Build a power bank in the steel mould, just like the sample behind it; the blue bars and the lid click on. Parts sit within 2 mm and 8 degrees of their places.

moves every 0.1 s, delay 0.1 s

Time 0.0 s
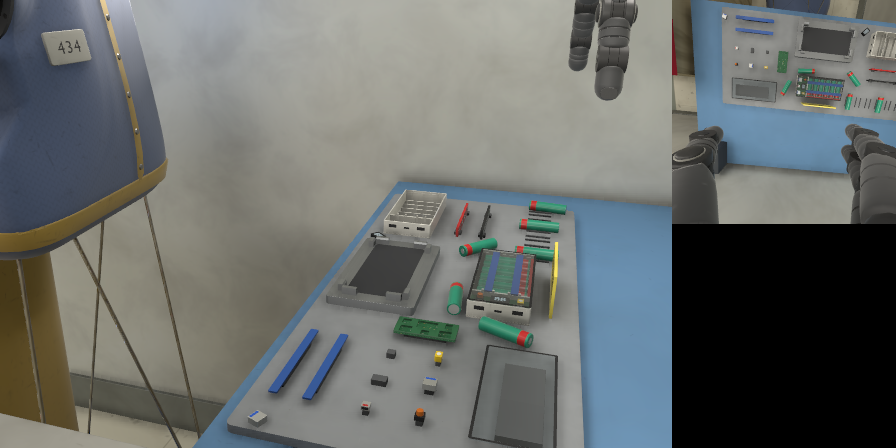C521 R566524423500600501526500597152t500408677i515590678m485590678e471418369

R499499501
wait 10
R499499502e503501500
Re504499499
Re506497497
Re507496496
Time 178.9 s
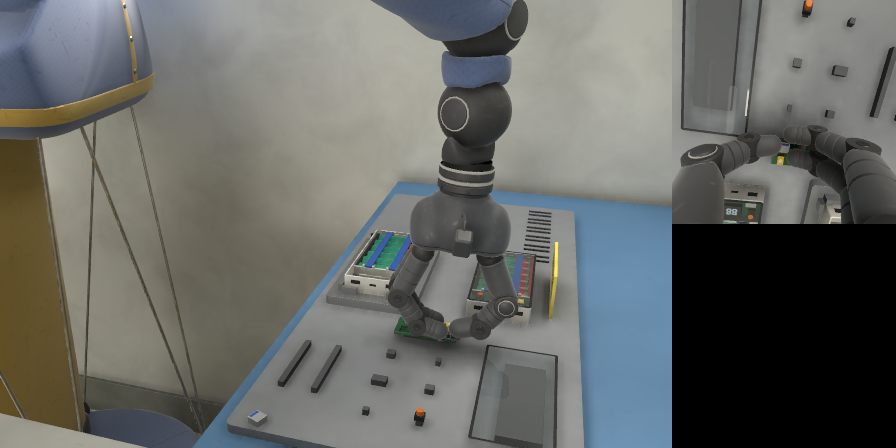C521 R531603423494600497402495520003t500486660i515508659m485514661e460463372

Ri500506501m500503500
R499498501t500498499i500506501m500501500
hold
Rm500499500
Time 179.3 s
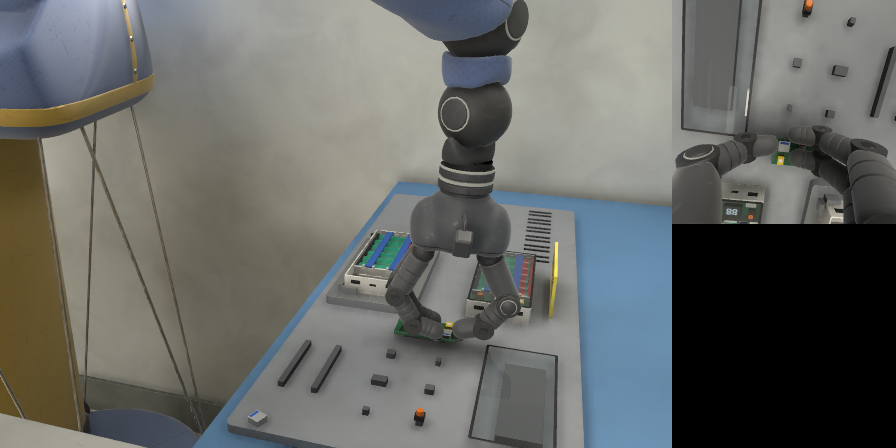C521 R531603423494600497402495520011t500482659i515514659m485518661e460463372

hold
hold
R499495501
R499490500t500501500m500499499
R498486496t500502499i500499500m500498499
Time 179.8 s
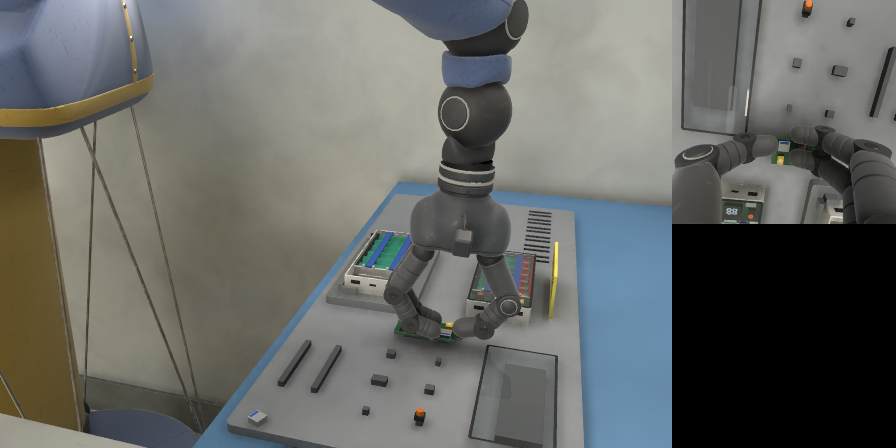C521 R531602423494600497402495520012t500482659i515516660m485517661e460463371

R495486490500502499500t500501500i500500501m500499500
R491491478501505499500t500502499i500499499m500498499e480498485
R487495466501506498500t500500501i500499500m500499500e472501480
R484498455501508497500e463503475
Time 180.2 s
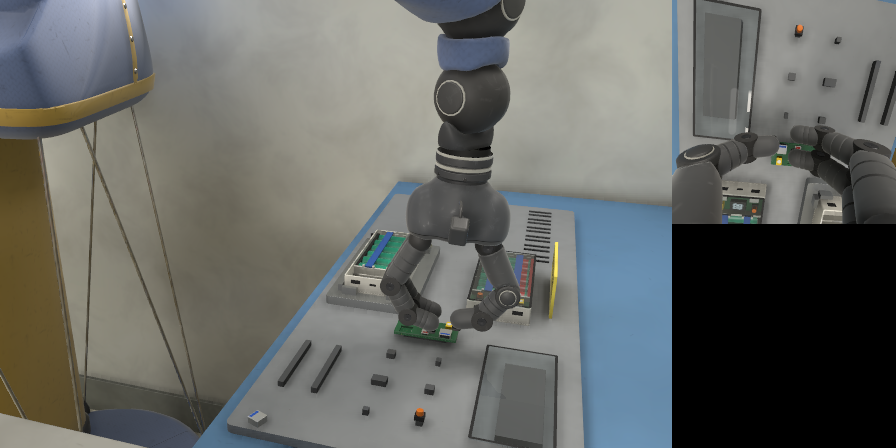C521 R530598418495600497403495524010t500483658i515516660m485516660e454460368

R481499450501509497500m500500501e459507474
R482498452501509498500e460507476
R485498459501508498500e467504482
R490498472500505498500e477504488
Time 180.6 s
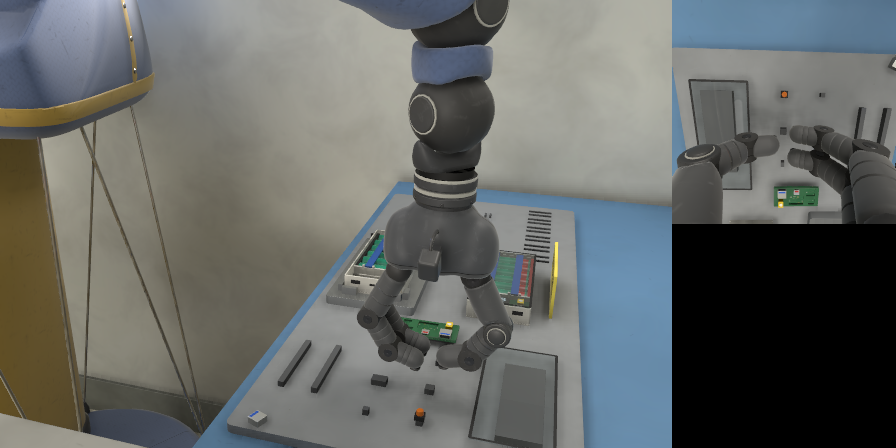C521 R523598398498600500406498535009t500483659i515515660m485515660e438462357

R493498483499503499500e486503493
R496499493
hold
R500498501500500500500
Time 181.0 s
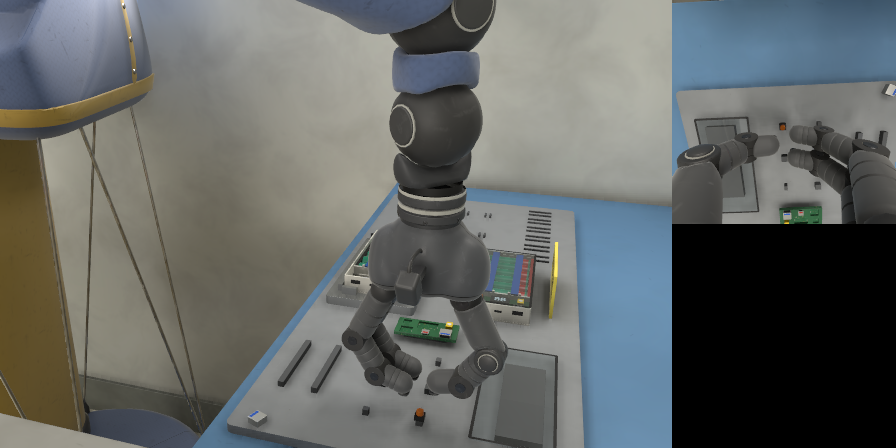C521 R520598389500600500408500540009t500483659i515515660m485515661e431462353

hold
hold
hold
R499499501500497500500
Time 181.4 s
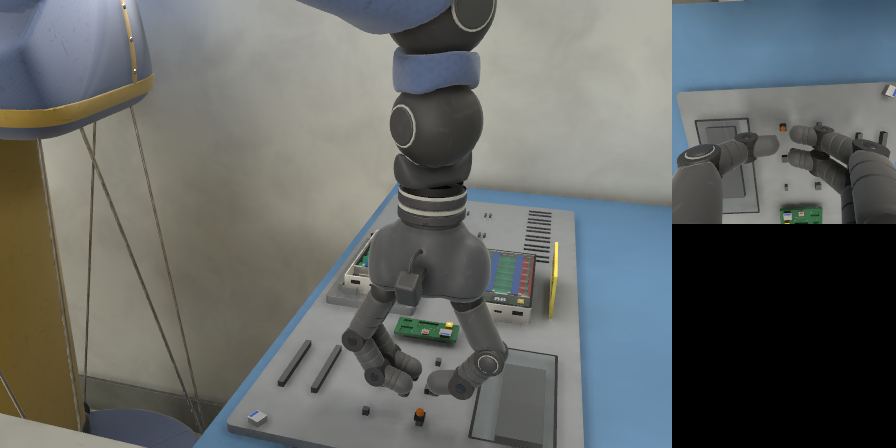C521 R520597389500600500408500540009t500483659i515515660m485515661e430462353

R500500500500494500500e500509499
R500503500500491500500e499514498
R500507500500491500500
R500510500499494499500
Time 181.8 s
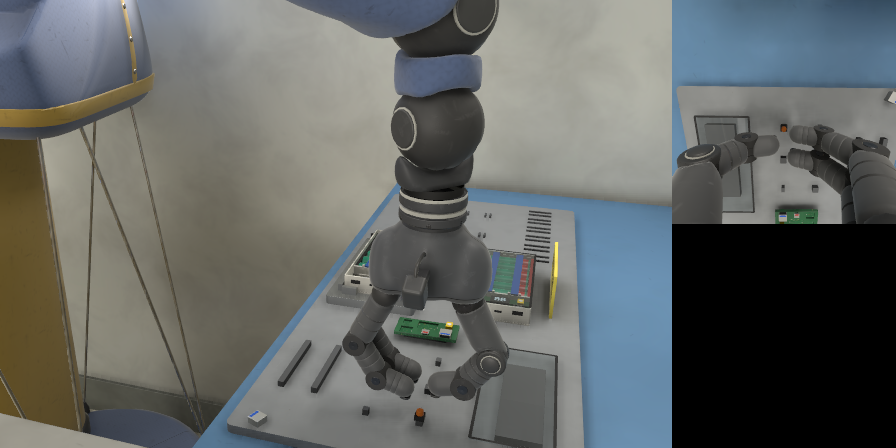C521 R520598389500600500406500533009t500483659i515515660m485515661e430465353

R500511501
R499508501
R499505501500500500500
hold
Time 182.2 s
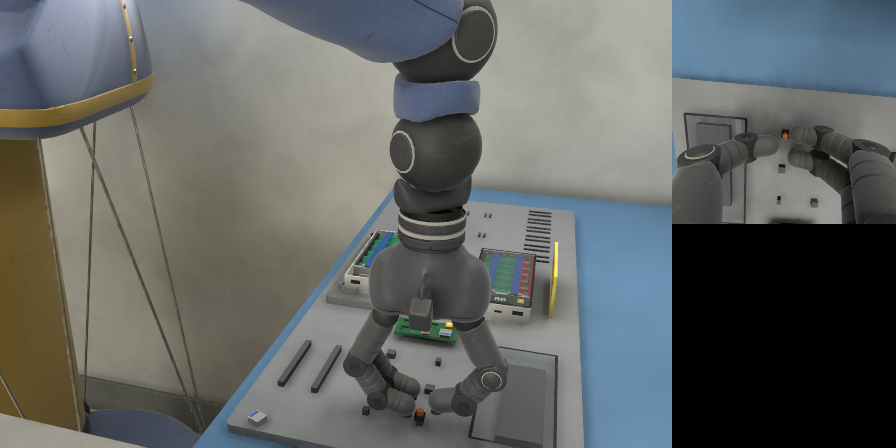C521 R520603388500600500404500528009t500483659i515515660m485515661e431467353

hold
Rt500505499i500496500m500495499
Ri500495500
Rt500505500m500495500
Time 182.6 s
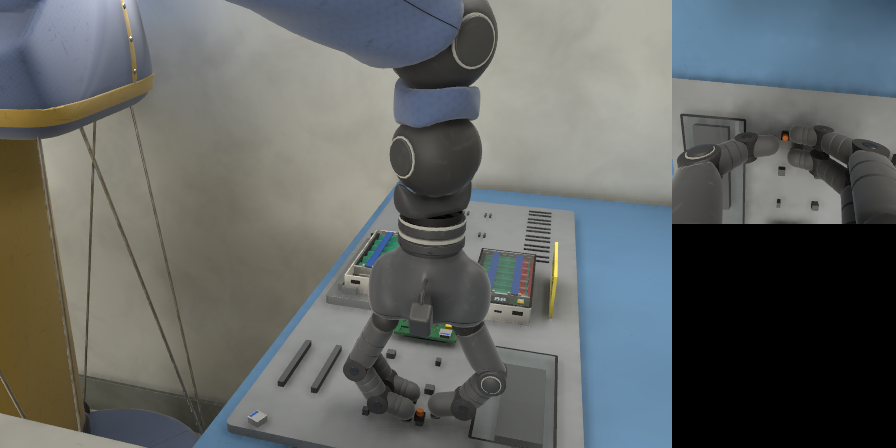C521 R520604388500600500404500528008t500484659i515515660m485514660e431467353

Rt500504500i500495500m500495500
Rt500499499i500499499m500501500
Rt500501498i500497498m500500499
Rt500502497
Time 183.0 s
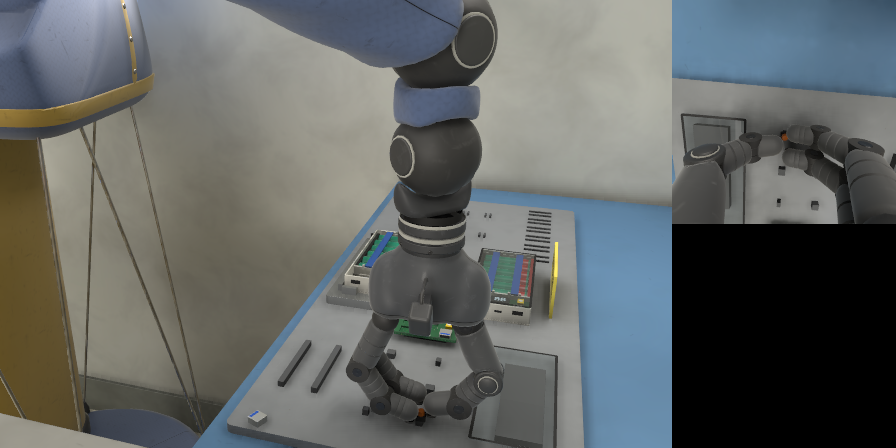C521 R520604388500600500404500528001t500487659i515512661m485509660e431467353

Rm500499499
Ri500497498m500498499
Rt500503499i500496498
hold
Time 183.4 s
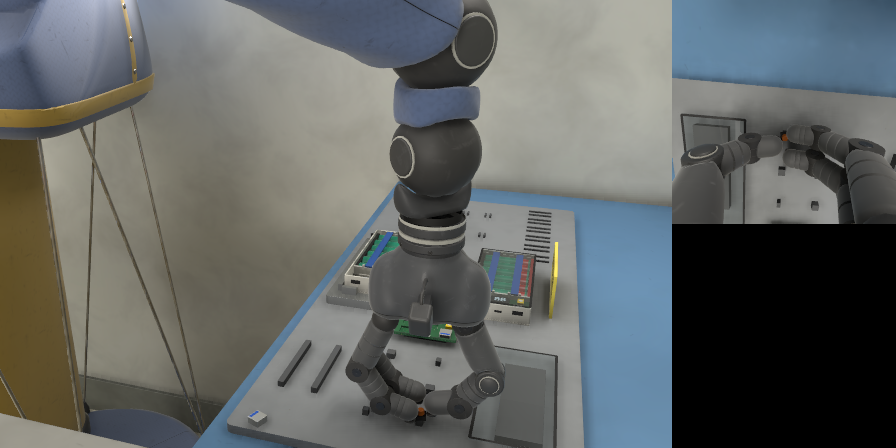C521 R520604388500600500404500528001t500487658i515512660m485509659e431467353

hold
R499493501
R499488502500501500500
R500482506501506501500
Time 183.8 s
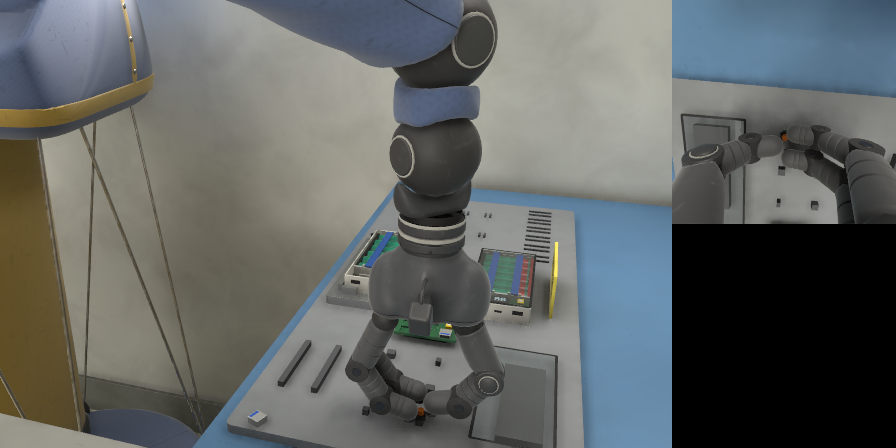C521 R520603388500600500404500528001t500487658i515512660m485508659e431467353

R501480512502513501500
R503484520504523502500
R504492527506532502500
R504497532508537502500
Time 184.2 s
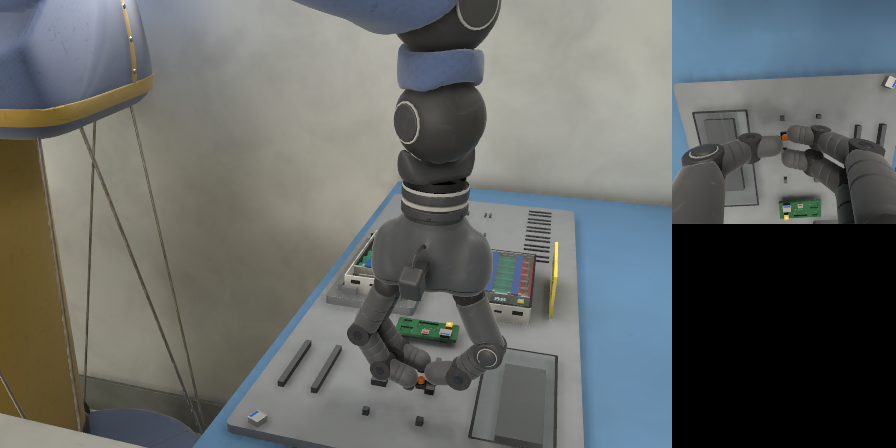C521 R521597393499600503411498545001t500487658i515512660m485508659e431466353

R503499534508540500500e498512499
R503498535508541499500e493511496
R503498535508541498500e488513493
R503498535508541496500e485515493
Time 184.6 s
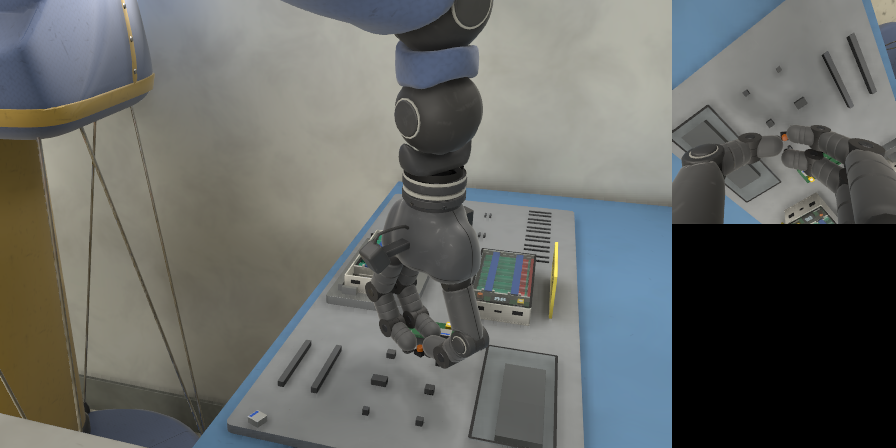C521 R523596407503599513449490586001t500487658i515512660m485508659e430470352

R503499535508541495500
R503498535507541494500
R503499535506539494500
R502501530505533494500e498510499
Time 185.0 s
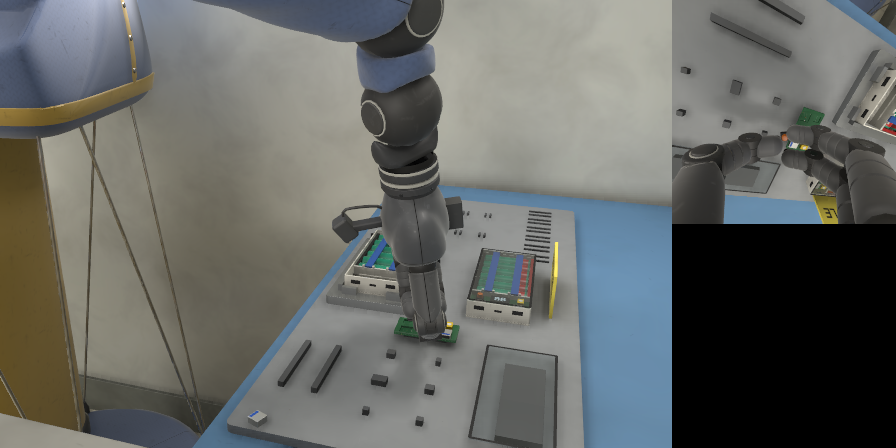C521 R525596419516597517498483599001t500487658i515512660m485508659e425476350

R501502524504525495500
R501505514502515496500
R500507507501506498500
R499505502500502499500
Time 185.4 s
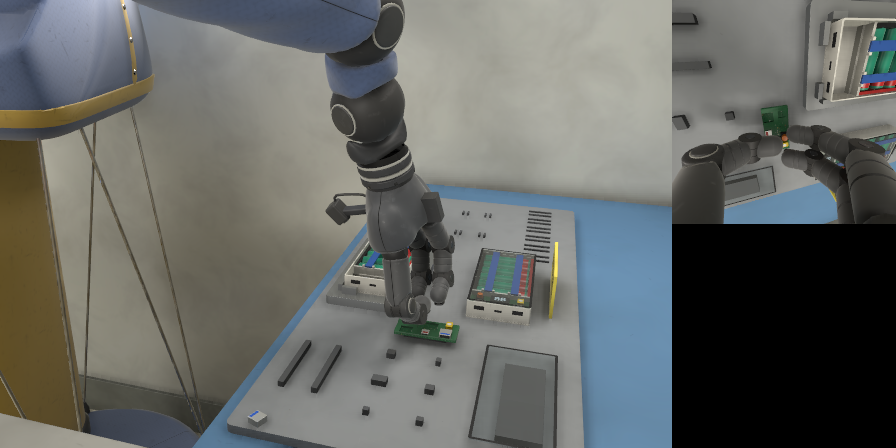C521 R526598430530595512540476588001t500487658i515512660m485508659e427480351

R499501501
hold
hold
hold
hold
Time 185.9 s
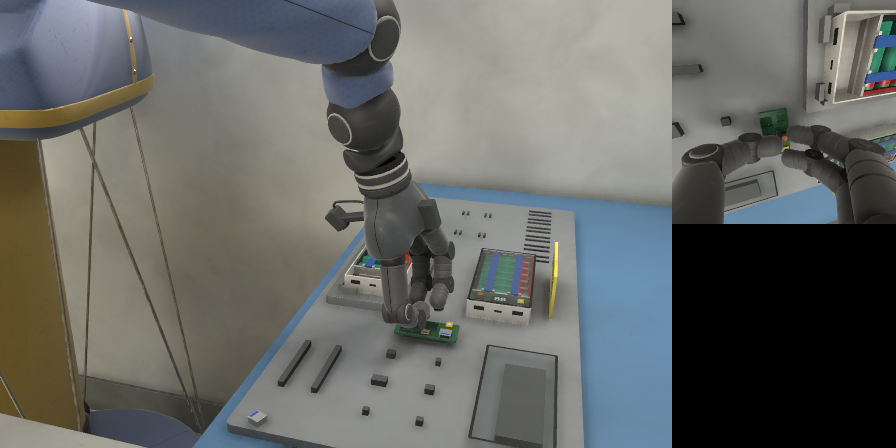C521 R526599431531594512541476588001t500487658i515512660m485508659e427481351

hold
R496500502
R492502504500499500500
R490503505
R491503505
R494502503
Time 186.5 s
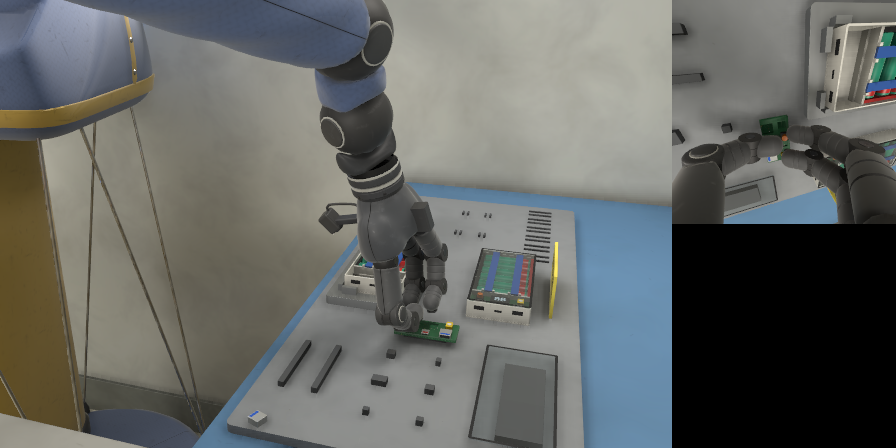C521 R524601432531594512541475588001t500487658i515512660m485508659e426481350

R497502502
hold
R499500501
hold
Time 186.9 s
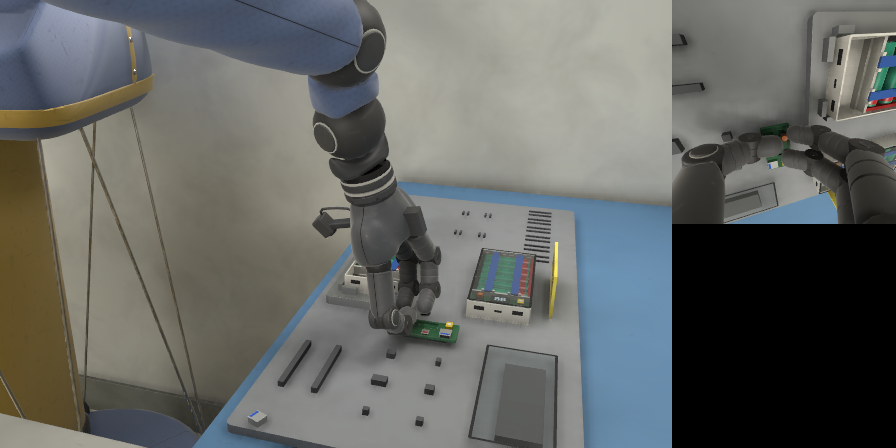C521 R523602432531594512541475588001t500487658i515512660m485508659e425482350

R497499500
R497499500
hold
R499499501499500503500
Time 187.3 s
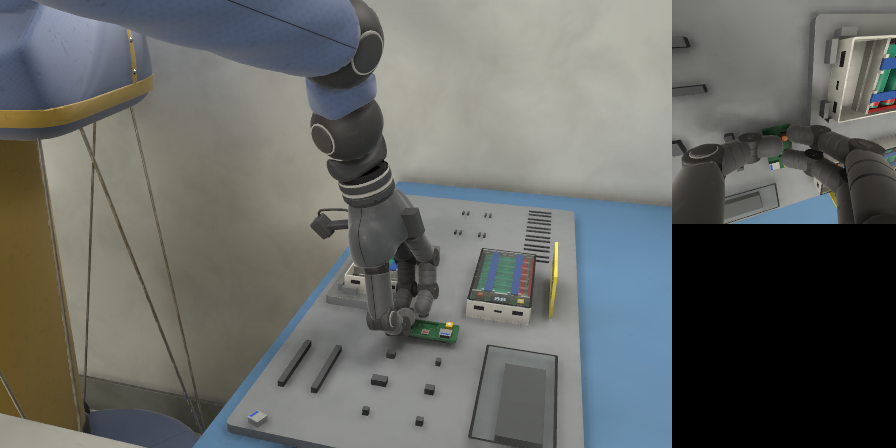C521 R522602432531594512541475588001t500487658i515512660m485508659e425482350

R500499501497500507500
R501499502496500509500
R501499502496500509500
R500499502497500508500t500502499i500495497
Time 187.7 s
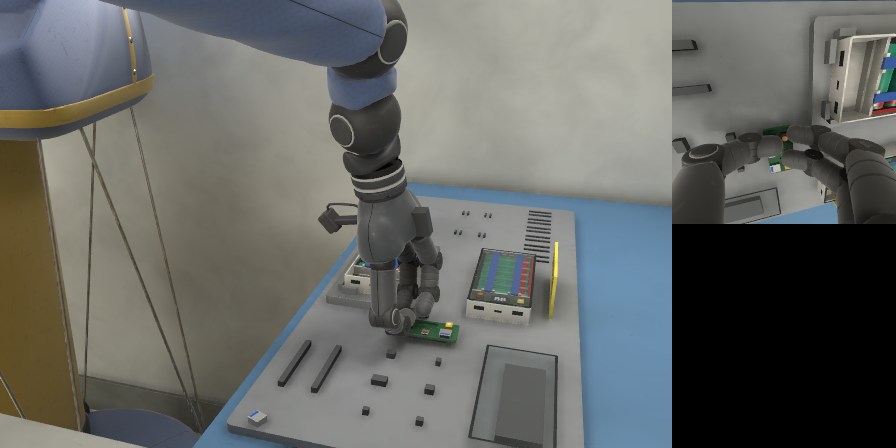C521 R522603432522597509542482589000t500487658i515512660m485508659e431481352

R500499501497500508500
R500499501496500508500
R501499502496500507500i500496498
R501499501497500505500t500501500i500499500e516496509
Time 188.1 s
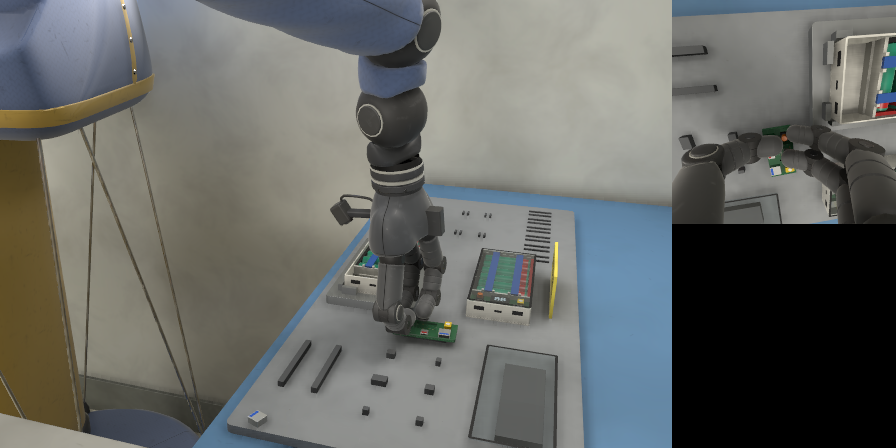C521 R522603432511599505544491589001t500487659i515512660m485508659e440479357

Rt500499500i500501500m500501500
Rt500498500i500503500m500503500
R499498501t500497500
Rm500505501
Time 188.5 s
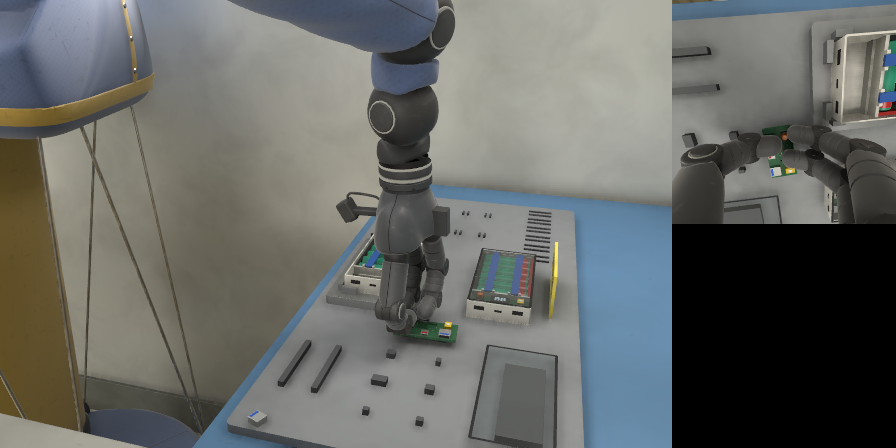C521 R522603432507600503544494590003t500486659i515514660m485510659e444478359

hold
Rm500503501
Rm500502501
hold
hold
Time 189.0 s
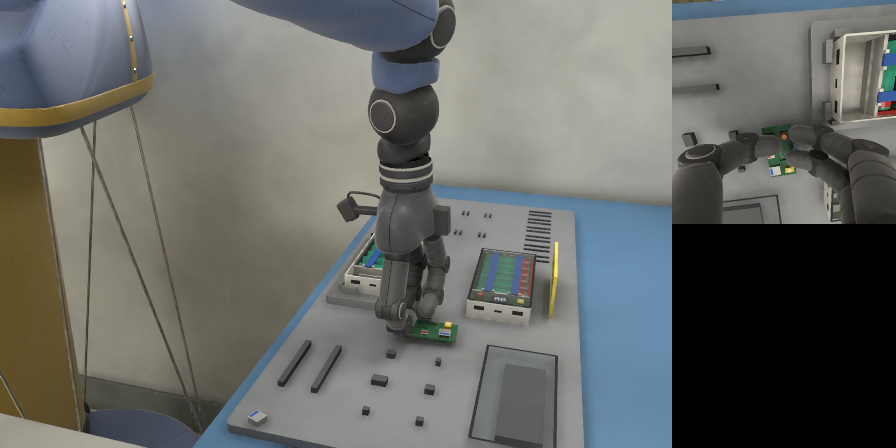C521 R522603432508600503544494590008t500484659i515515660m485514660e444478360

R499494501t500496500i500504500m500504500
R499488503
R499481509500502500500i500503500
R498478519500504500500
R497482536500508501500m500501500
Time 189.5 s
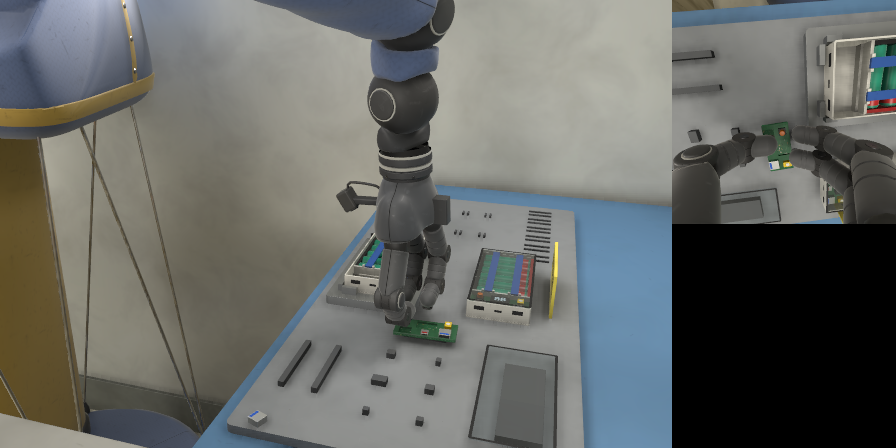C521 R522599433508600503545494589015t500480659i515518660m485518660e444476360

R496490550499511502500e533497521
R495496559499513502500e542499530
R495498563499513502500e544500533
R495498564500514502500
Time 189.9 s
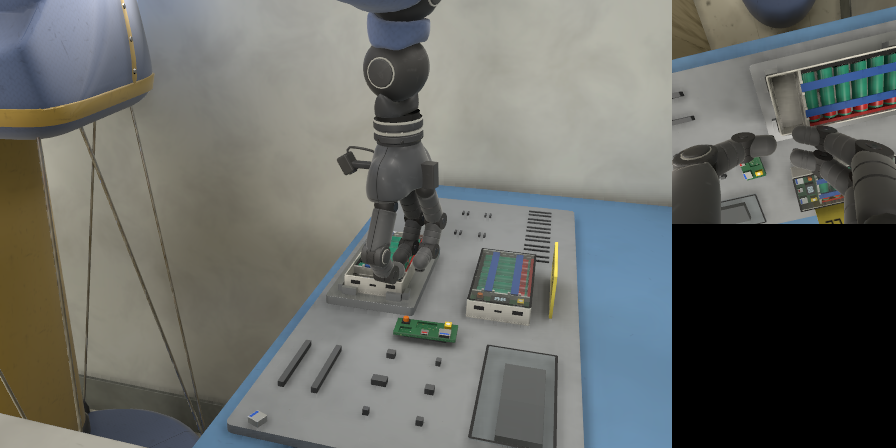C521 R521594452507600501558495582016t500480659i515519660m485518660e457474368

R495498564500514502500
R494500564500514503500
R494499564501514503500
R495499563501514502500
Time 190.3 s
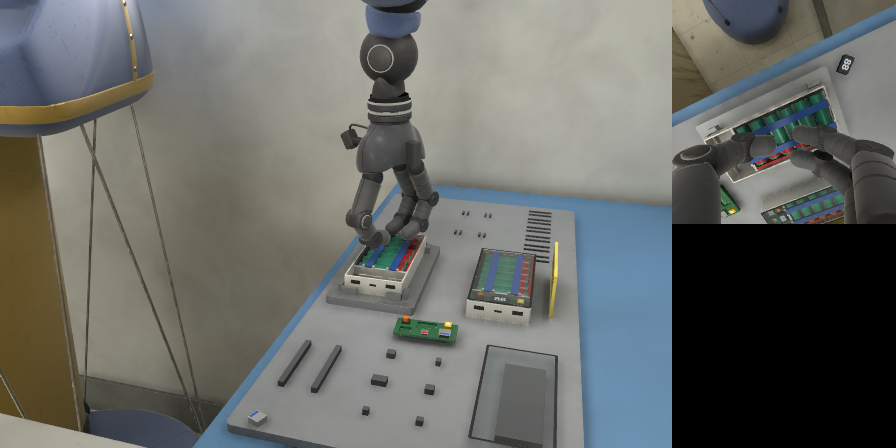C521 R518594478503600500573498568016t500480659i515519660m485519660e476477385

R495499560500513502500
R495503549500510501500
R496506537501508501500
R497509520
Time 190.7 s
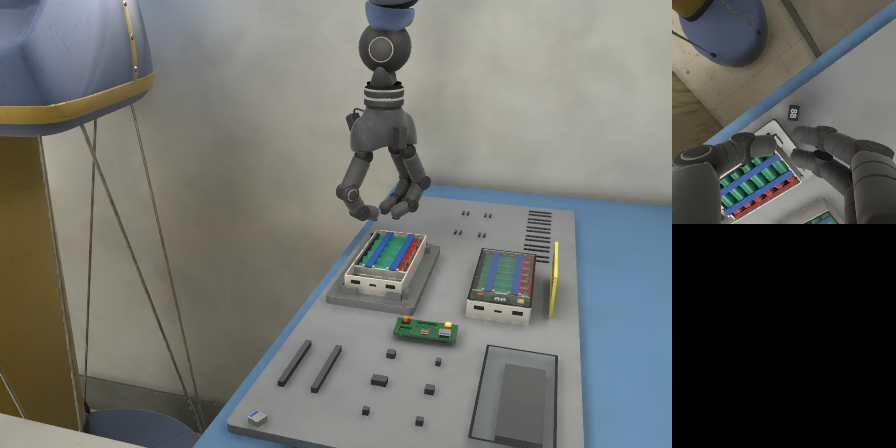C521 R517595503501600499585500553016t500480659i515519660m485519660e490481404

R499510508
R500506502
hold
hold
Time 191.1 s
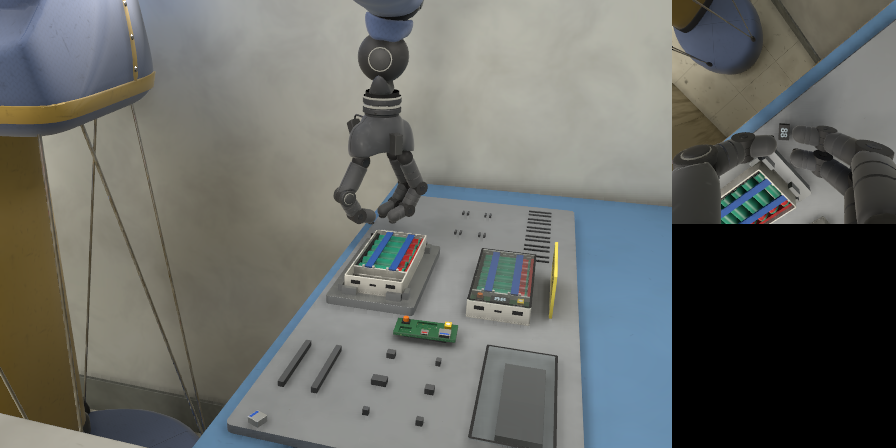C521 R516599508500600500587500550016t500480659i515519660m485519660e492485408

hold
hold
R499502501e500499500
R499505501e502493503
R499509502e503489504
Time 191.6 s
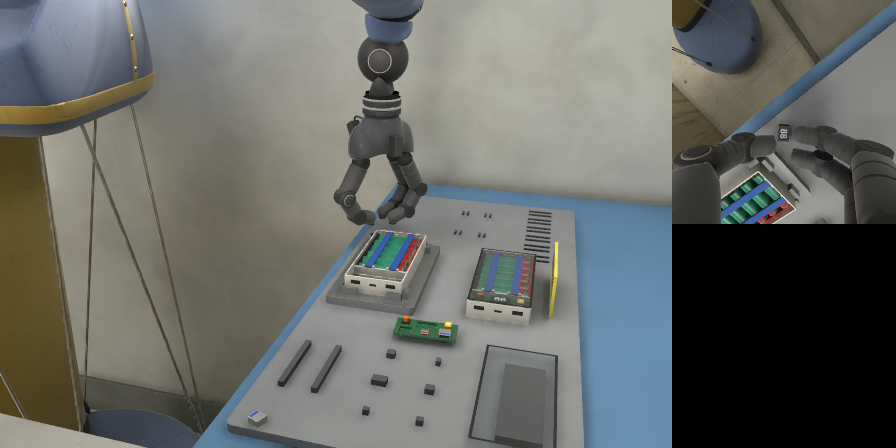C521 R516600508500600500587500550016t500480659i515519660m485519660e492485408

R499512501e504486506
R499512501e505488505
R499507501e503492502
R499502501
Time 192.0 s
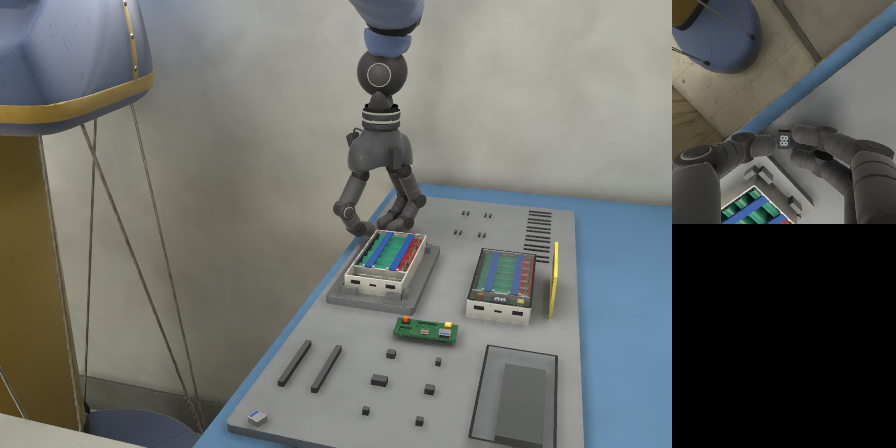C521 R516605508500600500587500550016t500480659i515519660m485519660e494479411

hold
hold
R500499501t500505500i500495500m500495500
hold
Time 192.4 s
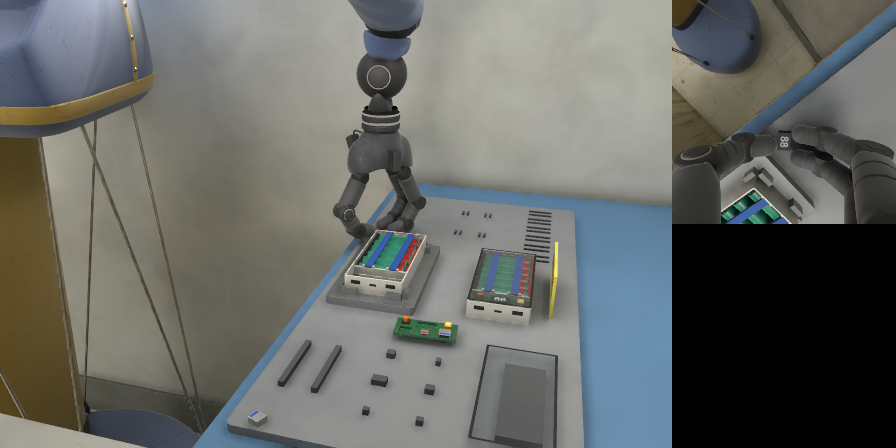C521 R516605508500600500587500550016t500480659i515518660m485518660e494478412

Rt500505500i500495500m500495500
R499499501t500501499i500499499m500499499
Rt500503498i500498498m500498499
Rm500498498
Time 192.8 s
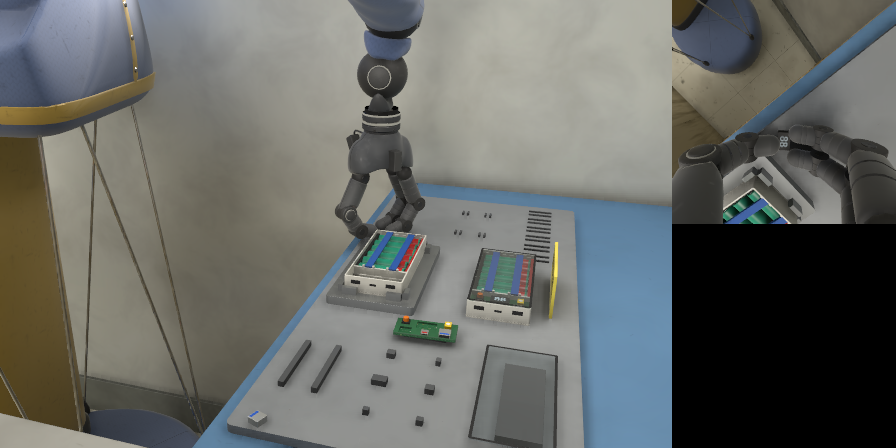C521 R516605508500600500587500550009t500484659i515515661m485515660e494478412

Ri500497499
Rm500497499
hold
Rt500504498
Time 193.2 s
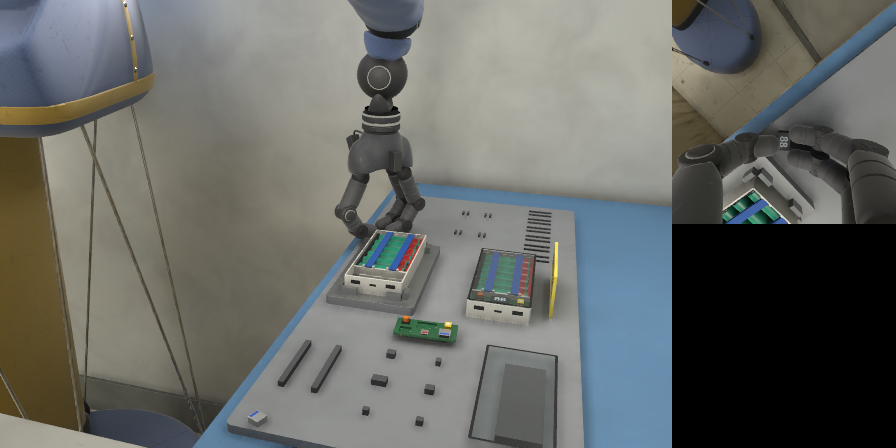C521 R516605508500600500587500550008t500484659i515515660m485515660e494478412

hold
R499496501
R499491501
R500483496499499500500
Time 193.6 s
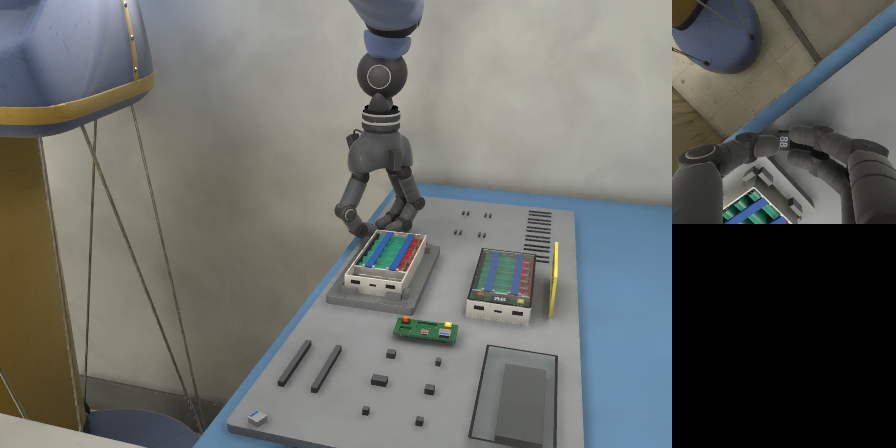C521 R516604508500600500587500550008t500484659i515515661m485515660e494478411

R501474487499496500500
R503472473498492501500e488477482
R505477458497488502500e483475475
R507485447496484502500
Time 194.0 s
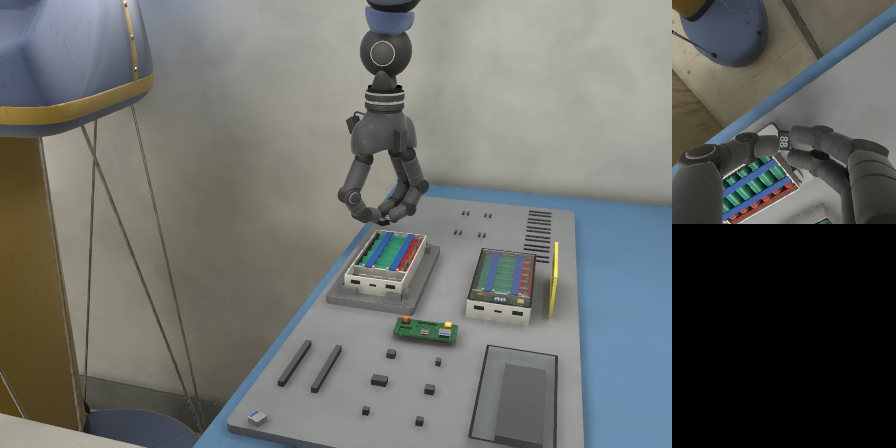C521 R517596502500600499583501555008t500484659i515515661m485515660e491471407

R508492441495482501500
R508497439494482501500e477489470
R509498438494482501500e477489472
R508498439494482500500e476490473
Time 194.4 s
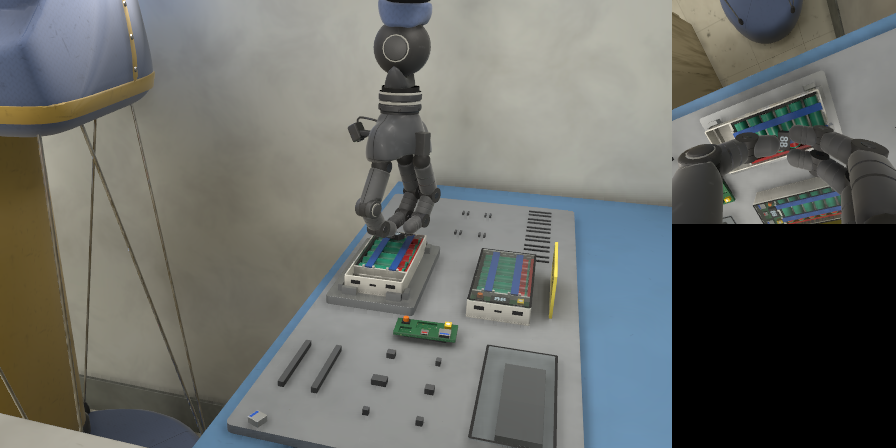C521 R521592474499600492565507576008t500484659i515515661m485515660e482464394

R507499439495482500500e475492474
R507499439495482500500e474494474
R508499439494482499500e473495474
R507503445495484498500e475499477
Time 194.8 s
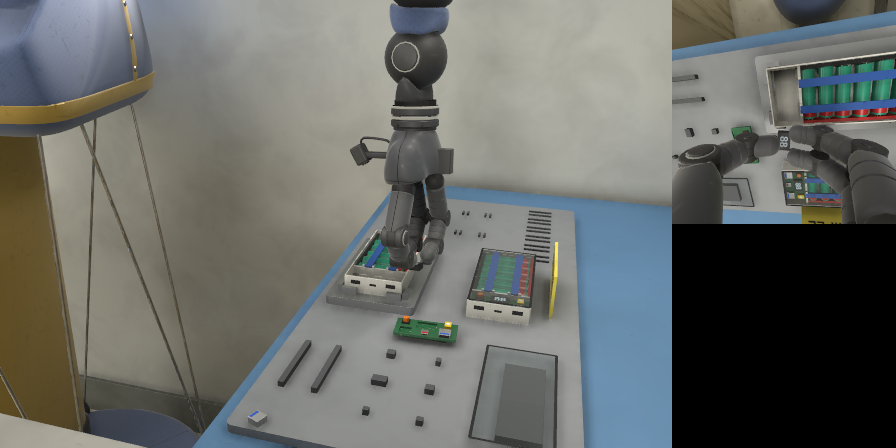C521 R525592448502599486542512590008t500484659i515515661m485515660e471460382

R504511457496487499500
R503515472497491499500
R502515486
R500509496
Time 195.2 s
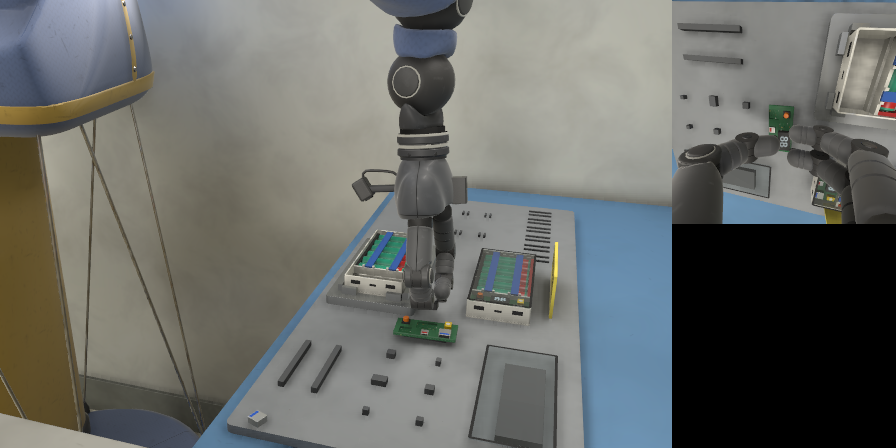C521 R527597431506598482527516595008t500484659i515515661m485515660e463461374

R499503500499499499500
hold
hold
hold
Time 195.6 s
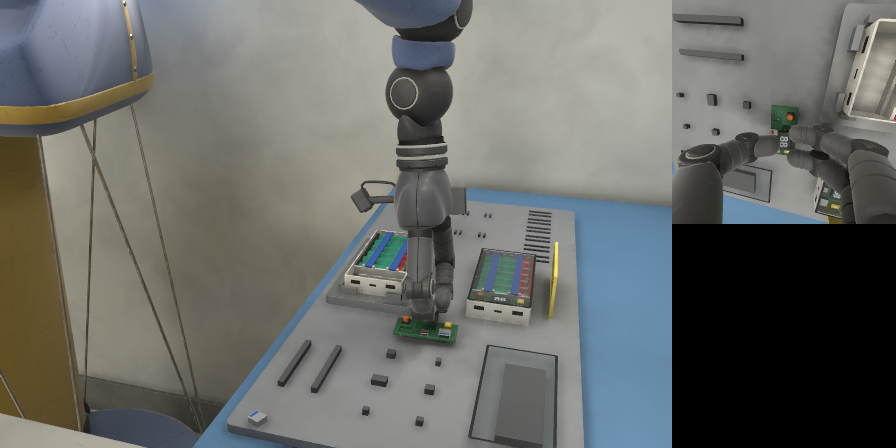C521 R527599430506598481526516595008t500484659i515515661m485515660e462462374

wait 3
R499500501500501500500
R499502501
R500503501
R500503501
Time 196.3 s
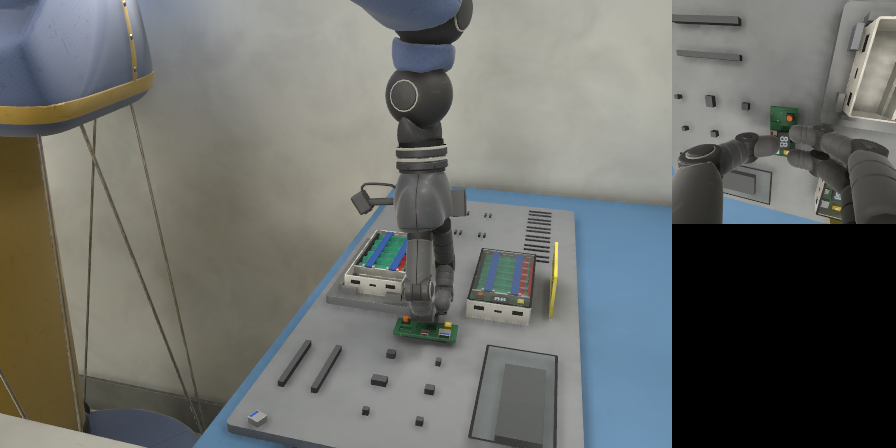C521 R527600430506598481527516595008t500484659i515515661m485515660e463463374

R499502501
R499501501
R499501501
R499501501
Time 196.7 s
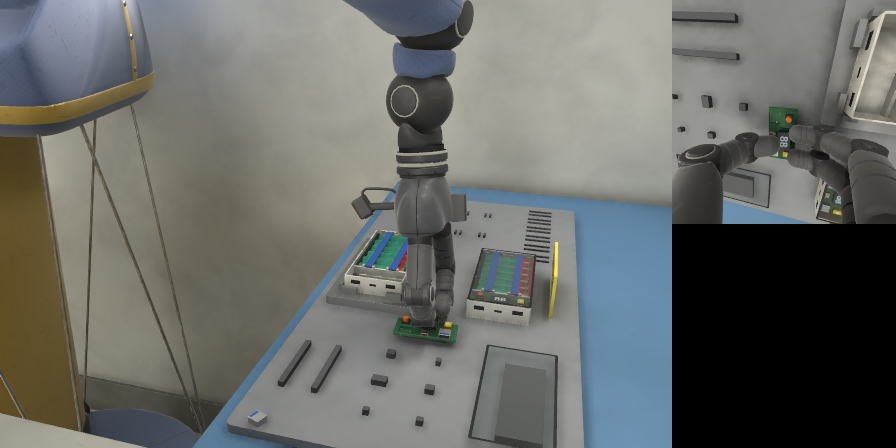C521 R527602430506598481527516595008t500484659i515515661m485515660e463464374

R498500502
R498499503
R498498504
hold
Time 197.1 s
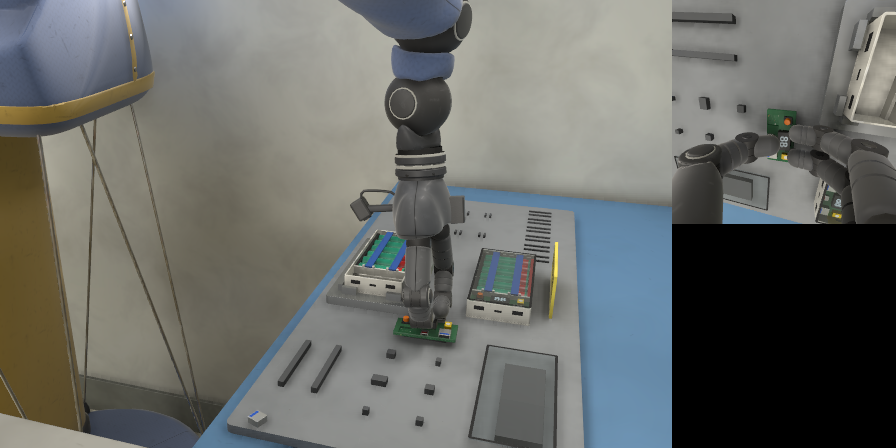C521 R527602431506598481527516595008t500484659i515515661m485515660e463464374

R499498501502500501500
R500499500504500501500
R499499500505500502500
R499499501505500502500
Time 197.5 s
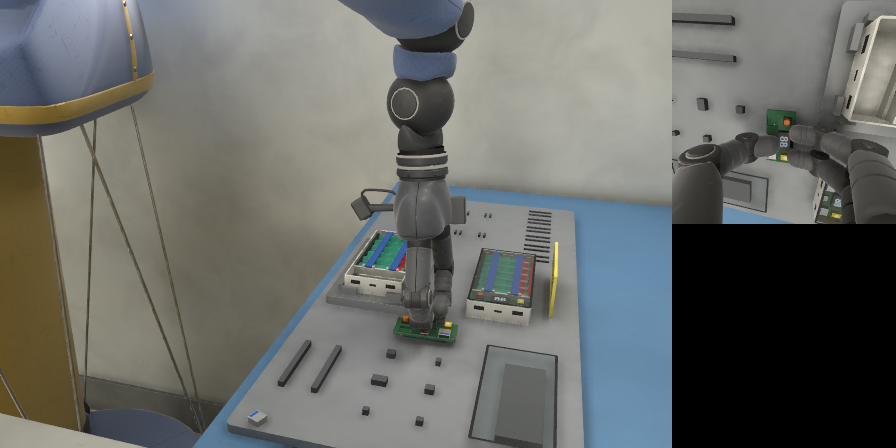C521 R526602431505599485527513595008t500484659i515515661m485515660e462465373

R500498501505500501500
R500499501505500501500
R499499500505500501500
R499499500504500501500t500503498i500498499m500498499e495501496
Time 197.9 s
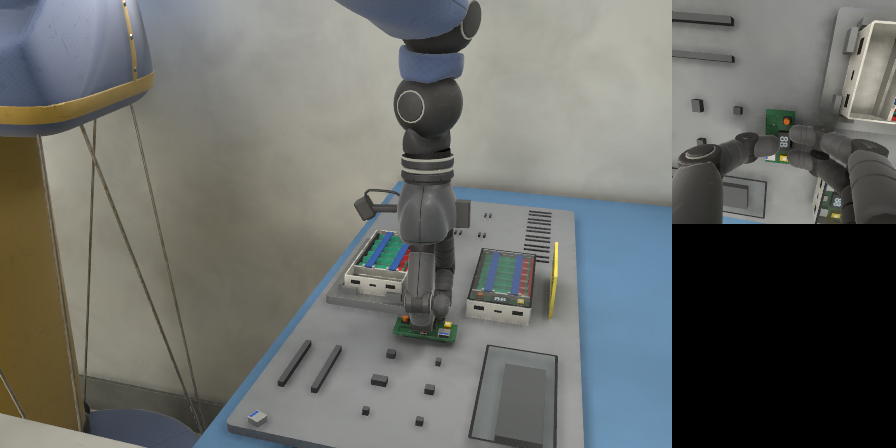C521 R526603431503600492526507596008t500484659i515515661m485515660e459466370

R500499501502500501500t500501500i500499500m500499500
R500498501t500499500i500501500m500501500
R499499501t500497500i500502500m500502500
Ri500503500m500503500
